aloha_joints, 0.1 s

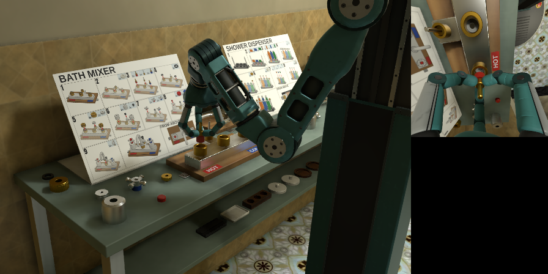R joints 70 16 124 -36 -112 -144, 150 -360 101, 0 0 -100, 62 78 0, 11, tips 0 -13 135, 12 7 136, -12 7 136. Torso joints 655. Base. Camera 889 374 526, -67 -64 -38, -70 72 1
[1.215, 0.288, 2.166, -0.633, -1.959, -2.510, 0.08, 0.000, -0.013, 0.135, 0.012, 0.007, 0.136, -0.012, 0.007, 0.136, 0.655, 0.000, 0.000, 0.000]

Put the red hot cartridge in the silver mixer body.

[1.214, 0.284, 2.159, -0.632, -1.952, -2.504, 0.00, 0.000, -0.009, 0.133, 0.006, 0.004, 0.131, -0.006, 0.004, 0.131, 0.655, 0.000, 0.000, 0.000]
